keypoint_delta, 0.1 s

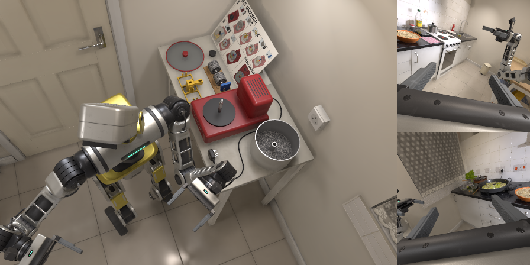R -295 1050 88, 91 7 -40, -40 1 -91, 110. L 33 1130 270, -69 14 -71, -72 -12 68, 110. Base. Camera 1491, 7 89 46, 100 -7 0

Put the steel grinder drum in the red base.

R500500500 L500500500 B500500558
